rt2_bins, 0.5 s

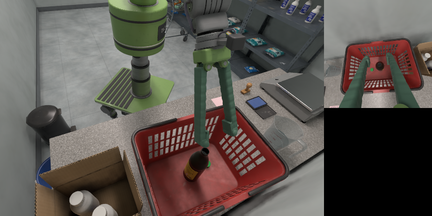R 590 -702 332, 38 -42 -82, -73 -68 0, 70. Camera 502 -974 696, -16 63 -76, 94 33 8

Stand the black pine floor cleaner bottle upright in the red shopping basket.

0 128 128 130 128 128 128 128
